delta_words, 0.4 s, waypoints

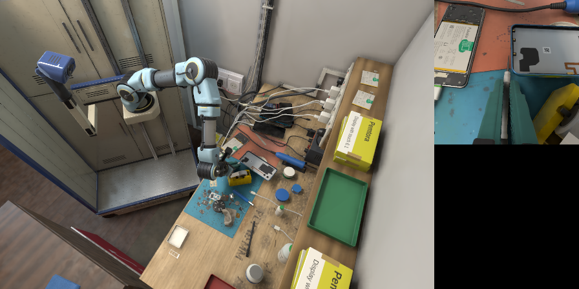R 64 953 553, 49 71 50, 71 0 -70, 8. Camera 970, -2 82 58, 100 3 0

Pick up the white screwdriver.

R left 12 up 15 near 8 tipaway 0 close 8
